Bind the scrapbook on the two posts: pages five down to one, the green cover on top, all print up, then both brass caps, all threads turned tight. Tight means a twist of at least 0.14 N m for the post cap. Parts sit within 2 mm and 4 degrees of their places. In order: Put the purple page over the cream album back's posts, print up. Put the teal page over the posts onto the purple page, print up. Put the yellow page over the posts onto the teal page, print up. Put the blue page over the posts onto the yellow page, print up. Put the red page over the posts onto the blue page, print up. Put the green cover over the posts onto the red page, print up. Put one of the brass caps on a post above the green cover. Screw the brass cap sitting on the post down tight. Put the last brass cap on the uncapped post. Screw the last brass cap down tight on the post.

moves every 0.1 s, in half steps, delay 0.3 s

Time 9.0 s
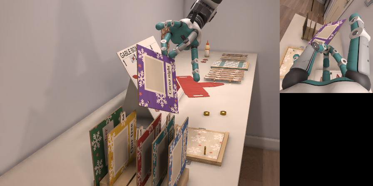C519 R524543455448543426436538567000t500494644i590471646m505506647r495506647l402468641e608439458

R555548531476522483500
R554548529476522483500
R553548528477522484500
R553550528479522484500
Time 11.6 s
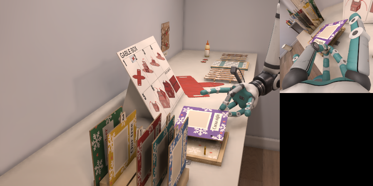C519 R570594477418526449516596524000t500494644i590471646m505506647r495506647l402468641e632478487

R499498494
R486494471502502499500
R473492449502504499500
R472494447
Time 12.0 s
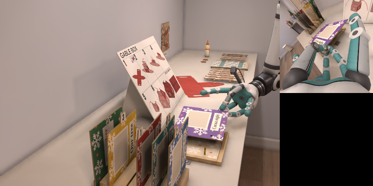C519 R570594477418526449516596523000t500494644i590471646m505506647r495506647l402468641e632479487

R482498458
R491502473
R497504484
R498506492
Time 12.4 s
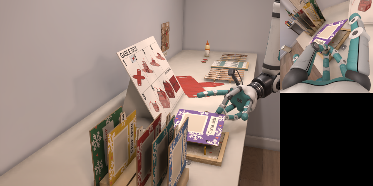C519 R565593468417527451517596523000t500494644i590471646m505506647r495506647l402468641e626476484

R500508496
R501516497
R502524499
R502524499
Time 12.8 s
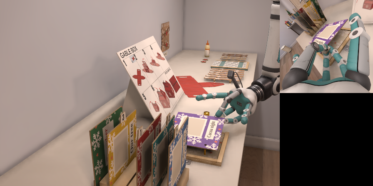C519 R564595465417527451517596523000t500494644i590471646m505506647r495506647l402468641e623477483

R502520499
hold
hold
hold
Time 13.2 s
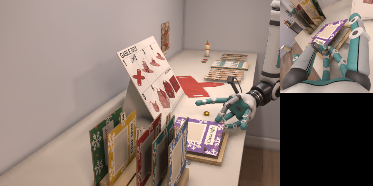C519 R564600465417526451517596523000t500494644i590471646m505506647r495506647l402468641e623482482

hold
R501500497502500499500t500514490m490487490r510487490
R499500498505500496500t500501500m500499500r500499500l499500500
R500498500506500490500t500499500m500501500r500501500
R502498499510500484500m500500499r500500499
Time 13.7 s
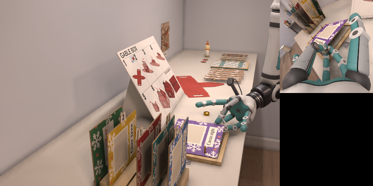C519 R564601464417527451517596523000t500494644i590471646m505506647r495506647l402468641e623483482

R501500497512500479500t500500499m500500499r500500499
R499500498514500478500t500499499m500500499r500500499l501500501
R501500497508500485500t500495500i502499499m502503499r498503499l500500501
R501498497t500493501i512496493m502504499r498503499l493498495
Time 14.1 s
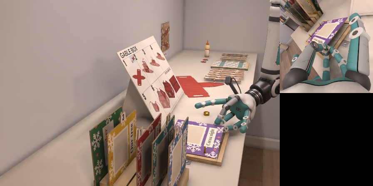C519 R564601465420537453525592529004t500492645i590471646m507509648r493509648l402468641e622479482

Rt500494501i516495489m502503499l490497492
Rt500498501i515495489m501501500r499503500l492498494
R503498501t500499501i512496491m501501500r498504501l496499497
R509498509t500499501r498505501l496499497
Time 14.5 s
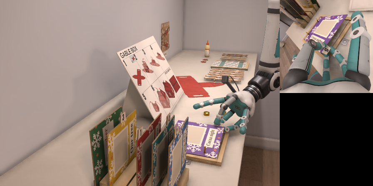C519 R564602464424546455534588533011t500486645i596469642m508511647r492510646l399467639e620472480

R516498519502500499500i505498496l496499496
R522494527505498496500r498505501l496499496
R523484529508496494500r499502501l496499497
R513472518516488497500i501500499r500499500l497499497
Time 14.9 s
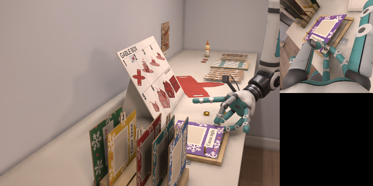C519 R565602466424546455534588533015t500484646i611464631m509513646r491511646l393465635e621472481

R500460500524478499500r501498500l496498497
R482452476529468506500l496498496
R466448452531462509500
R456446437531460514500i502499498
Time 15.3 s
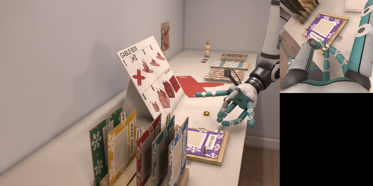C519 R568598471428552455534584543017t500484647i612464630m510513646r490515647l391465633e624467482

R451446430533458518500
R447446428534456519500l498499498
R446444424531454518500
R445444422531454518500
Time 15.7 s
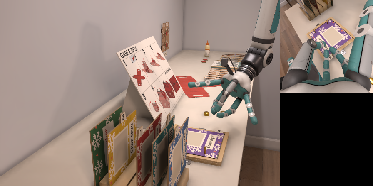C519 R561587460437558449512572568016t500484647i612464630m510513646r490513647l389464631e617453474

R445446422531456518500l499500499
R445446422531456518500
R445446422531456518500
R445448422531456518500
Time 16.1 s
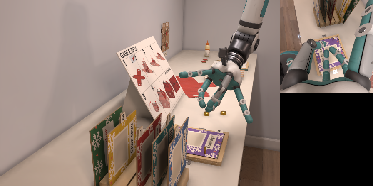C519 R549576444447564444477552582016t500484647i613463629m510513646r491513647l387463629e608441459

R445450422529456519500
R445450422529456519500
R445454422531456518500
R447462428529458519500
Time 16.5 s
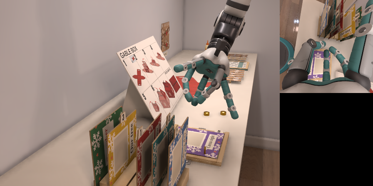C519 R537565427457571444444528578016t500484647i613463629m510513646r491513647l389464631e603430443

R453470434527462518500
R461484446522468514500
R468498456519474511500
R479512470512482507500
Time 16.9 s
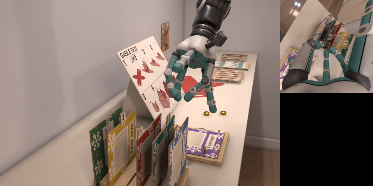C519 R525557411464577448420502559016t500484647i613463629m510513646r491513647l389464631e602424428

R490518483507490505500
R497512495
R502504499
R503498501500500500500
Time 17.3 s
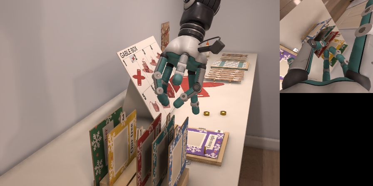C519 R518557402467581452411490544016t500484647i613463629m510513646r491513647l389464631e599424420

hold
hold
hold
hold
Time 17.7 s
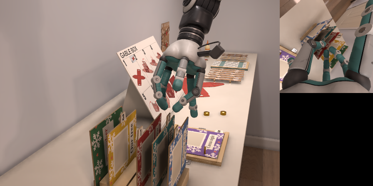C519 R518559401467581452410489543016t500484647i613463629m510513646r491513647l389464631e598426420

R504498505
hold
hold
R504496503
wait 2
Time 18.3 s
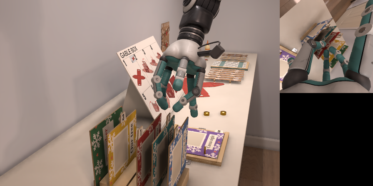C519 R518559402467581452410489543016t500484647i613463629m510513646r491513647l389464631e598426420

R499516503
R497532504
R499538503
R502532504
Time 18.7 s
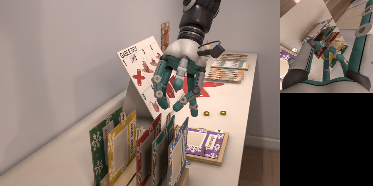C519 R518559402467581452410489543016t500484647i613463629m510513646r491513647l389464631e598425420

R505520502
R503508501
hold
hold
